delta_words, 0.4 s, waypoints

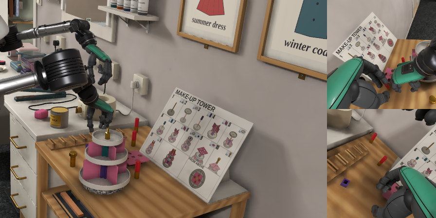R -183 561 1366, -4 100 5, 67 -1 74, 33, tips 15 23 125, 24 71 125, 7 71 125, -10 40 66, -21 39 59. L -202 401 1429, -5 95 -29, -98 1 20, 13, tips 15 -33 124, 24 -61 125, 6 -61 125, -10 -41 66, -22 -39 60. Base. Camera 1432, 4 32 95, 99 -11 0

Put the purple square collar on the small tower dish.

R left 35 down 78 away 85 tipnear 3 ccw 5 tipright 3t500500500r500500500l501500499 L up 1 away 2 tipaway 0 open 1t500499500i500499500r500500499l500500500 B500500500
